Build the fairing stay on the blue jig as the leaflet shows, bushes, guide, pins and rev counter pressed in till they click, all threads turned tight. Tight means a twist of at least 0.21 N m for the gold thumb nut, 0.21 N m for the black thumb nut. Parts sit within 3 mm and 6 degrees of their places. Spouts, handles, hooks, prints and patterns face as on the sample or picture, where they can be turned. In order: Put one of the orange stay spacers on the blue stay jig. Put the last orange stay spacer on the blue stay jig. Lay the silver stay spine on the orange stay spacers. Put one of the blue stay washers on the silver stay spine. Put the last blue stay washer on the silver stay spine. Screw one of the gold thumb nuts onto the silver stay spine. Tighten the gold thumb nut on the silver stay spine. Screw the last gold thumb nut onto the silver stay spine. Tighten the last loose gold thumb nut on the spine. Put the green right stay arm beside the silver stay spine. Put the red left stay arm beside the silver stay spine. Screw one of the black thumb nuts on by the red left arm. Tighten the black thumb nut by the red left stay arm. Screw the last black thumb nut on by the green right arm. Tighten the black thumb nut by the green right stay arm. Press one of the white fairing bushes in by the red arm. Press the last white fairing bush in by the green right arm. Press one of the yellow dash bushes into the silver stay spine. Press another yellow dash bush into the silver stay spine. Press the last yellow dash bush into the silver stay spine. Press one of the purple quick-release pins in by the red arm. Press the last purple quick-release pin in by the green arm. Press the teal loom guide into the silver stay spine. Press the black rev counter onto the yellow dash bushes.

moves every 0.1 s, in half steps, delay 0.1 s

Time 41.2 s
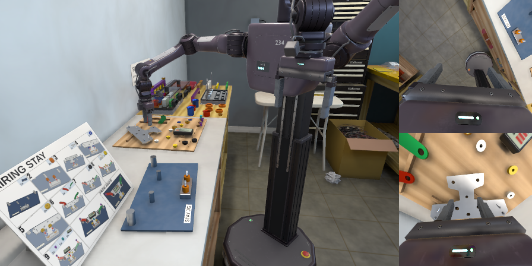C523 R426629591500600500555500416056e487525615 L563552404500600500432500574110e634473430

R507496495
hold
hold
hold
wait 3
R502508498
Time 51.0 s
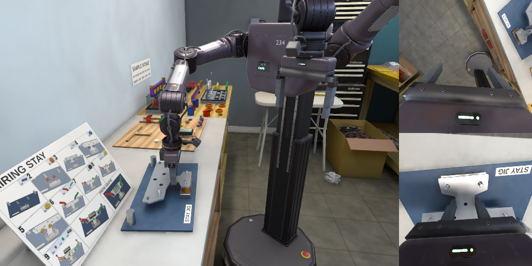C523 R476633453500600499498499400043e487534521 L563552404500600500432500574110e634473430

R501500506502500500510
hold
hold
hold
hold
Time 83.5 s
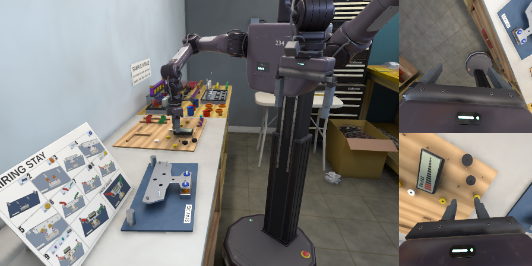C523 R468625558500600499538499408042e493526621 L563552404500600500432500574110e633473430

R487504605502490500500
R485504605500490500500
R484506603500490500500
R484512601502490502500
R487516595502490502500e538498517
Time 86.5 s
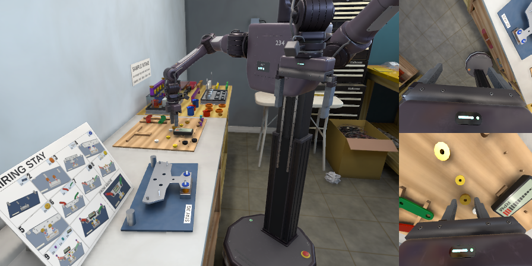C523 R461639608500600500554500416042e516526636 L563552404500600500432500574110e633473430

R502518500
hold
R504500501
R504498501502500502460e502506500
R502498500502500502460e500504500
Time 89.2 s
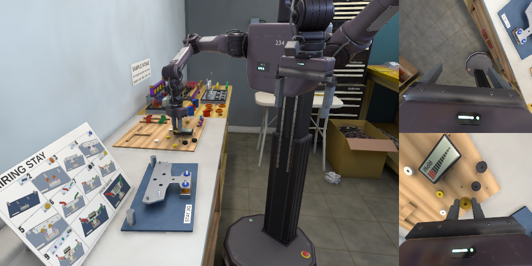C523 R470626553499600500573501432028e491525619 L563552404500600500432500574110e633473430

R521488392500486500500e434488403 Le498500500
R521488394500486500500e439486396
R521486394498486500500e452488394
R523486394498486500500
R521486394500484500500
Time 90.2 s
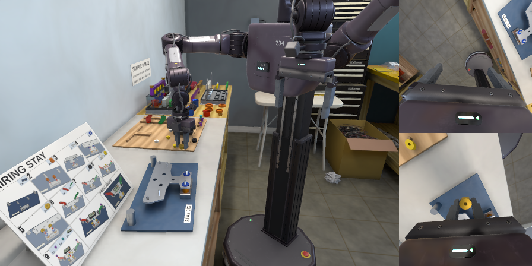C523 R481620494500600500589500454028e470522563 L563552403500600500432500574110e634473430

R521500396500486502500
R520506398498486500500
R516510413498488500500
R514514431498490500500
R510512455498494502500
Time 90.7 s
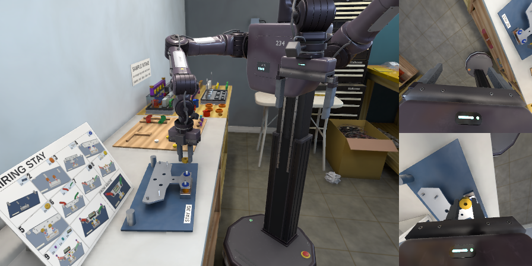C523 R486622466500600501594500466028e477523536 L563552403500600500432500574110e634473430

R505506474500496502500
R502502490
hold
R501498504498500500500
hold
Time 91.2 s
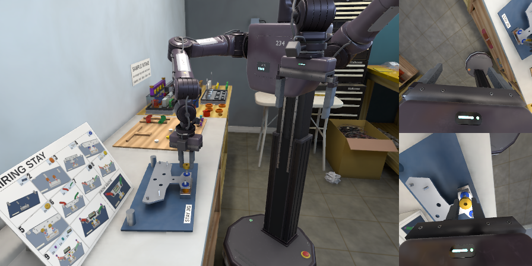C523 R487624461499600500595501468028e481525528 L563552403500600500432500574110e634473430

R499498504
hold
hold
R499500506
R497500508
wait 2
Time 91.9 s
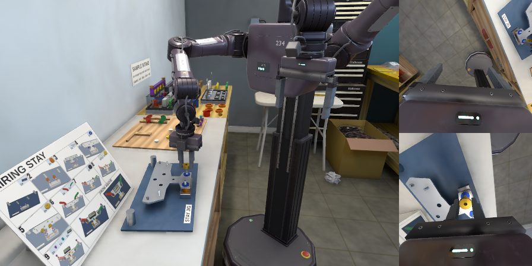C523 R487624461500600500595500468028e480525529 L563552403500600500432500574110e634473430

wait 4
R502500502
R501504504
R501508504
R501510504
R502510502
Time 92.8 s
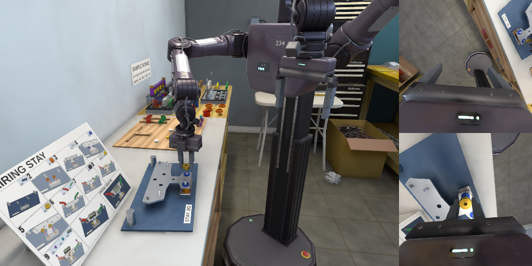C523 R487625461500600500595500468028e480526529 L563552403500600500432500574110e634473430

R502508502
R502508502
R501510504500500498500
R501510504
R499508504
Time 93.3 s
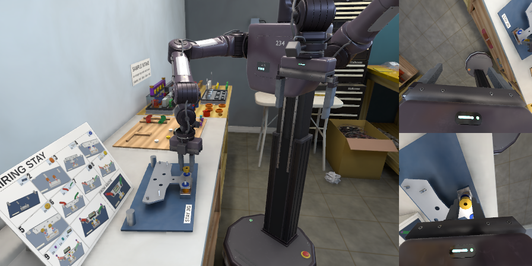C523 R487628461500600500595500468028e480527529 L563552403500600500432500574110e634473430

R501506504
hold
hold
hold
R501502504500544500500
R501502504500588500500
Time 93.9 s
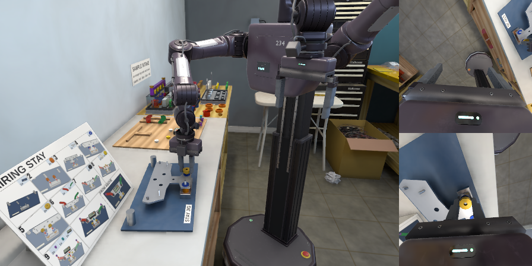C523 R487629461500600500595500468028e481528528 L563552403500600500432500574110e634473430

R501502504500602500500
R501502504500604500500
R501502504500606500500
R501502504500606500500
R501502504500606500500e503506494
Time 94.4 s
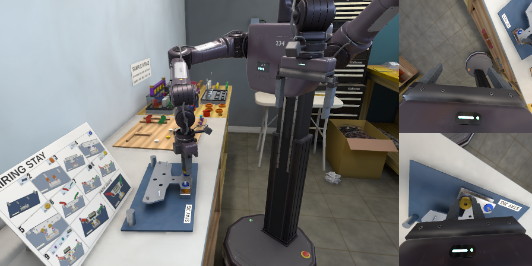C523 R487629461500600500533500406028e480535531 L563552403500600500432500574110e634473430

R501502504500604500500
R501502504500604500500e503500492
R501502504500606500500
R501502504500606500500e503500494
R501502506500604498500
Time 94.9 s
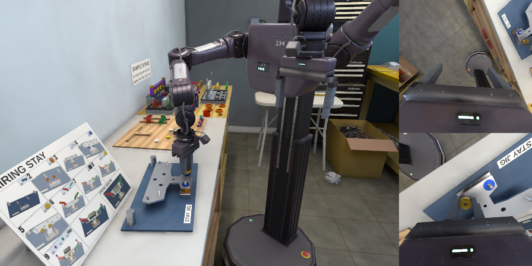C523 R487629461500600500439500421028e480536531 L563552403500600500432500574110e634473430

R501502506500604498500e503502494
R501502506500604500500
R501502506500604500500e503498492
R501502506500604498500
R501504506500604498500e503502494
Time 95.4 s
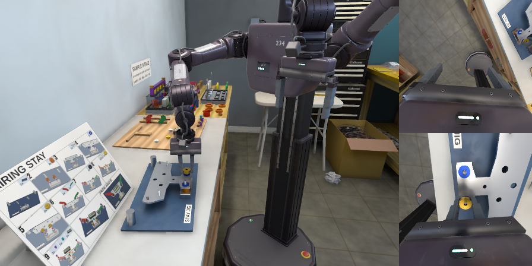C523 R487629461500600500400500507028e480536531 L563552403500600500432500574110e634473430

R501504506500604498500
R501504504500604500500e504516499
R503502505500598500510
R503500505500562498509
R503498505500522498500
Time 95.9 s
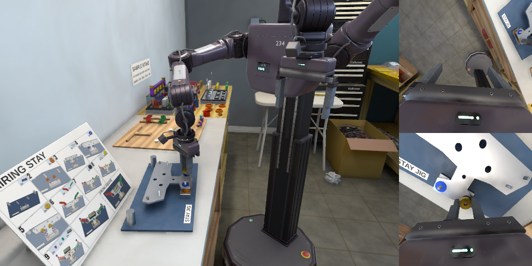C523 R487629461499600500449500586028e481539531 L563552403500600500432500574110e634473430

hold
hold
hold
hold
R499498504
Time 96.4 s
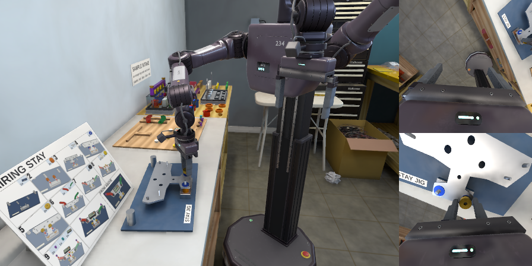C523 R487629461500600500458500591037e481539532 L563552403500600500432500574110e634473430

hold
hold
hold
hold
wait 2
R500498502500454500500
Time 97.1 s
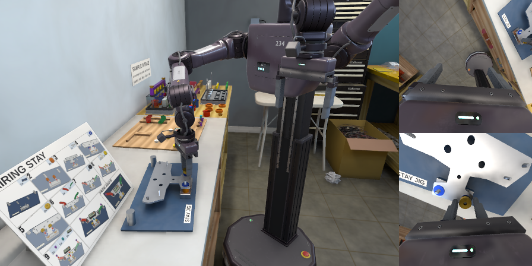C523 R487629461500600500457500590037e481539532 L563552403500600500432500574110e634473430

R500498502500408500500
R502498502498392500500e500474490
R501498504498390500500
R499498504500390500500
R501500504500390500500
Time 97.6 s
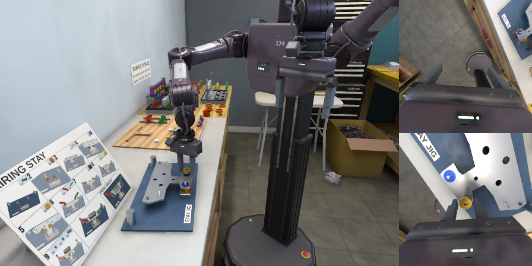C523 R487629461500600500407500537037e480535531 L563552403500600500432500574110e634473430

R500498502500390500500e505474485
R500498502500390500500
R502498502498390500500
R501498504498390500500e505470485
R499498504500390502500
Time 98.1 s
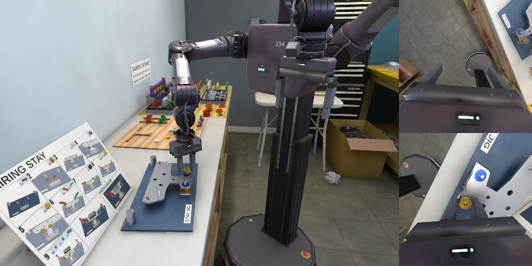C523 R487629461501600500422500438037e481528528 L563552403500600500432500574110e634473430

R499498504500390502500
R501500504500390500500
R501498504500390500500e513468482
R502498502500390500500e508478487
R500498502500390500500
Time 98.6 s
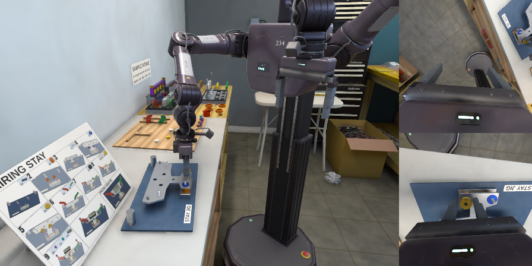C523 R487629461500600500515500401037e483519525 L563552403500600500432500574110e634473430

R499500504500392500500e505500493
R500498502498390500500e500510500
R501500506500390500500e498508502
R501498504500390500500e500502498
R500498502500390500500e503500494
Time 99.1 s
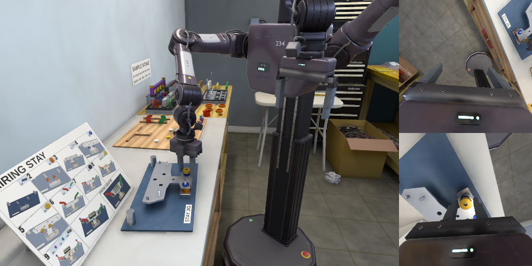C523 R487629462500600500593500463037e483518524 L563552403500600500432500574110e634473430

R502498502500390500500e505504493
R502498502500390500500e503502496
R502498502500390500500e503500496
R500498502500390500500e500502498
R499498504500390498500e500506498
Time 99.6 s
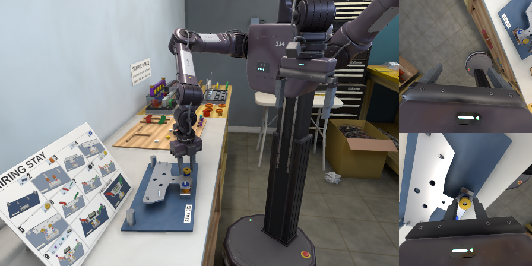C523 R487629461500600500579500562037e484517524 L563552403500600500432500574110e634473430

R499500504500390498500
R500500502500396500463
R502498502500432500500
R502498502500472500500
R499498504500498500500
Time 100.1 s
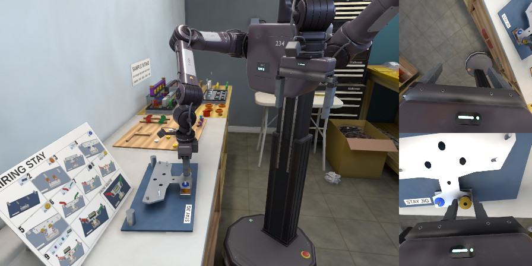C523 R487629461500600500499500600030e485514522 L563552403500600500432500574110e634473430

R499498504498518500500
R499498504500556500500
R499498504500592500500
R499498504500608500500
R499498504500608500500
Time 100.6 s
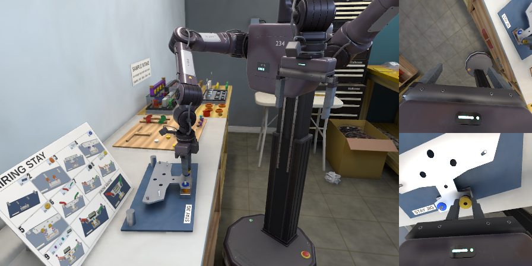C523 R487629461500600500535500594028e484517524 L563552403500600500432500574110e634473430

R501498504500610500500
R501498504500610500500
R501498504500610500500
R501498504500608500500
R501498504500608500500
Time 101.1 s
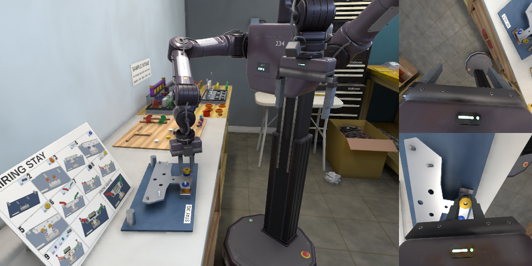C523 R487629461500600500599500517028e481526528 L563552403500600500432500574110e634473430

R501498504500610500500
R501498504500610500500
R501498504500610500500
R501498504500610500500
R501500504500610500500e505516497
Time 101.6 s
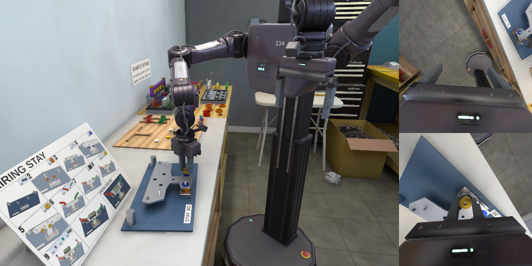C523 R487629461500600500565500424028e480534530 L563552403500600500432500574110e634473430

R501500504500608500500e505506493
R503500505500608500500e503496492
R501500504500610498500
R501500504500610498500e503504494
R501500504500610500500e503500492
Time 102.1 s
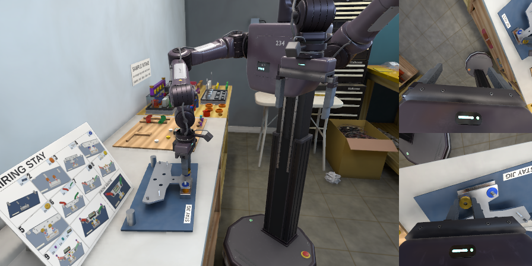C523 R487629461500600500467500406028e480536531 L563552403500600500432500574110e634473430

R501500504500610500500e504496491
R502500502500610500500
R502500502500610500500e503500492
R502500502500610498500
R502500502500608500500e505504495
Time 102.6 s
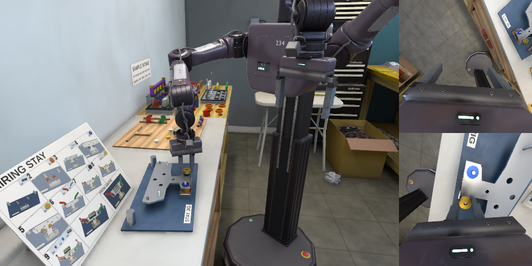C523 R487629461500600500402500481028e480536531 L563552403500600500432500574110e634473430

R502500502500610500500e505502497
R502500502500610500500e503496496
R502500502500610500500
R500500502500602500510
R499500504500564500509
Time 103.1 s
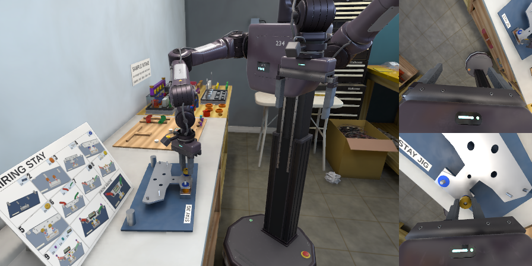C523 R487629461500600500434500575028e481537531 L563552403500600500432500574110e634473430

hold
R499500504500504500500
hold
R502498502
hold
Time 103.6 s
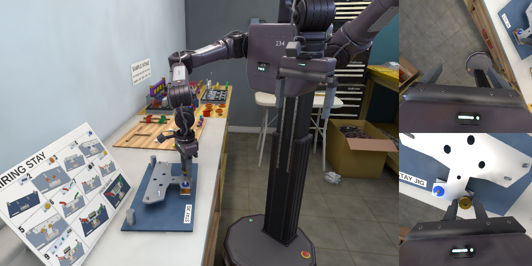C523 R487630461500600500458500591037e481539531 L563552403500600500432500574110e634473430

hold
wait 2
R500498502498454500500e499482492
R499498504498408500500
R499496504500392500500
R501498504500390500500
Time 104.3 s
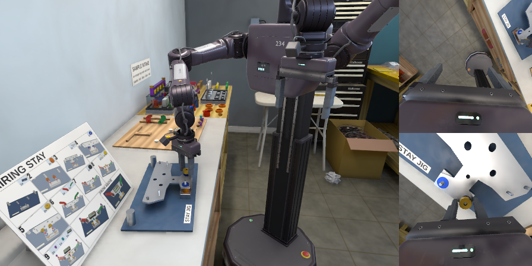C523 R487629461500600500423500564037e480536531 L563552403500600500432500574110e634473430

R502498502500390500500
R502498502500390500500e506472487
R500498502500390500500
R499498504500390500500
R501500504498390500500
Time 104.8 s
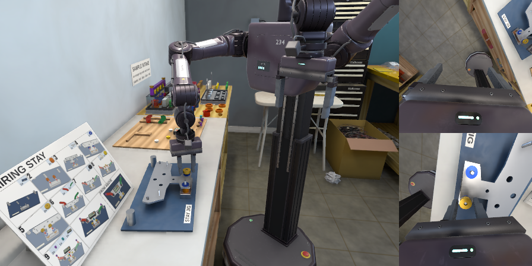C523 R487629461500600501406501465037e481529528 L563552403500600500432500574110e634472430

R502498502498390500500e505470483
R500498502500390500500
R499498504500390500500
R501498504498390500500
R502498502498390500500
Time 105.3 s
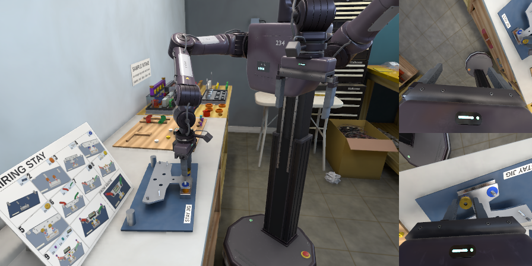C523 R487629461500600500484500401037e482522525 L563552403500600500432500574110e634473430

R499498504500392500500e506488491
R499498504500390500500e505500493
R499500504500390500500e500504498
R502498502498390500500e503504496
R502498502498390500500e503504496
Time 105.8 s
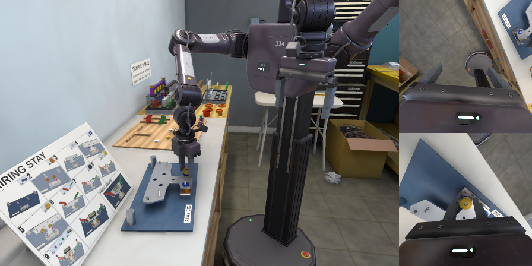C523 R487629461500600500577500436037e483518524 L563552403500600500432500574110e634473430

R500498502500390500500e503502494
R499500504500390500500e503502494
R500498502498390500500e503502496
R501500504498390500500e503502496
R501498504500390500500e500504498
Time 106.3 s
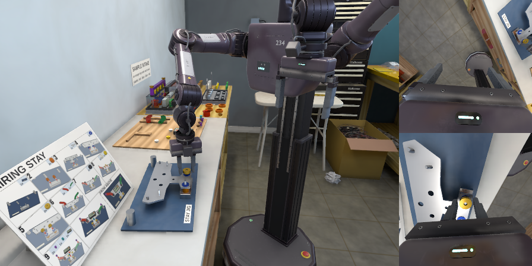C523 R487629461500600500594500535037e484518524 L563552403500600500432500574110e634473430

R502498502500390500500e500506498
R502500502500398500463
R500498502500430500500
R500496502500466500500
R501498504500494500500
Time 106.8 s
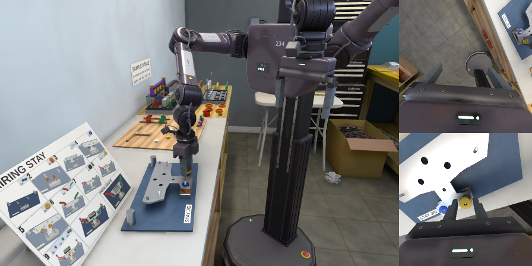C523 R487629461500600500537500593034e484517523 L563552403500600500432500574110e634473430

R501498504498516500500
R501498504498556500500
R501498504500592500500
R501498504500606500500
R501498504500610500500
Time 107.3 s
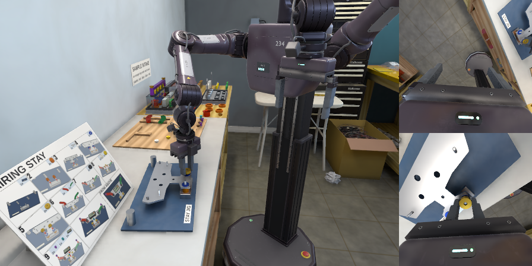C523 R487629461500600500575500566028e483519525 L563552403500600500432500574110e634473430

R501498504500610500500
R501498504500610500500
R501498504500610500500
R501498504500610500500
R501498504500610500500
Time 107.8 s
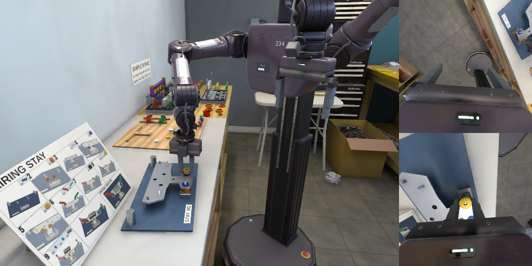C523 R487629461500600500595500468028e481528528 L563552403500600500432500574110e634473430

R501498504500610500500
R501498504500610500500
R501498504500610500500
R501498504500610500500e505516497
R501498504500610500500e505504493
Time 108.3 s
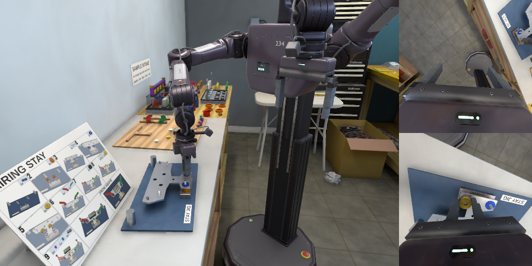C523 R487629461500600500519500402028e480536531 L563552403500600500432500574110e634473430

R501498504500610500500e503496492
R501498504500610498500e503500492
R501498504500610498500e503502494
R501498504500610500500e503502494
R501498504500610500500e503498492
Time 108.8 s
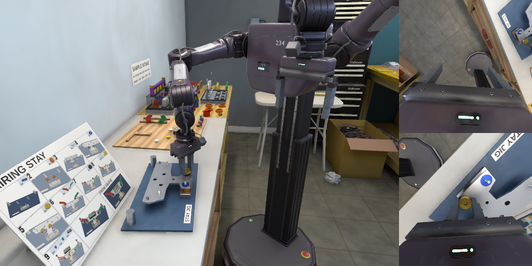C523 R487629461500600500425500434028e480536531 L563552403500600500432500574110e634473430

R502498502500610500500
R502498502500610500500e505504495
R502498502500610500500e503496494
R502498502500610500500e503498494
R502498502500610500500
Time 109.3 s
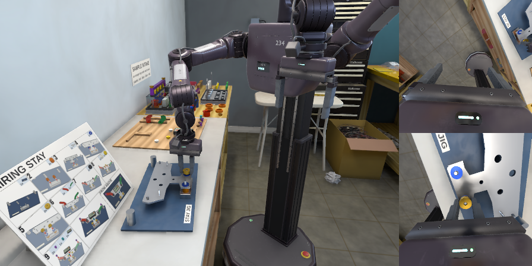C523 R487630461500600500405500531028e481536531 L563552403500600500432500574110e634473430

R501498504500610500500e504516501
R501498504500604500510
R501498504500566500509
hold
hold
